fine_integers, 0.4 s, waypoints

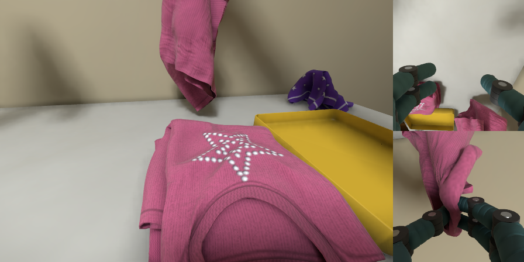R 628 -49 465, 62 0 -79, 2 100 2, 0, tips 0 -13 143, 12 0 145, -12 0 146. L 543 295 253, 0 -31 -95, 100 1 0, 50, tips 0 34 145, 12 -33 146, -12 -33 146. Base. Head -9 29. Camera 193 -13 193, 87 -13 -48, -15 -99 0
62823,-4947,46476,375,24746,184,0,0,-1333,14345,1151,-21,14487,-1152,-8,14565,54276,29459,25311,20446,20612,-3234,4997,0,3407,14527,1151,-3306,14619,-1152,-3294,14626,0,0,0,-1490,4987

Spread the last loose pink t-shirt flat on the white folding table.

62768,-4488,50819,369,23780,224,0,0,1163,12952,1151,-1905,13284,-1152,-2086,13296,54001,30197,25518,20231,20383,-3527,5046,0,3436,14532,1151,-3338,14623,-1152,-3325,14630,8,0,0,-1488,4986
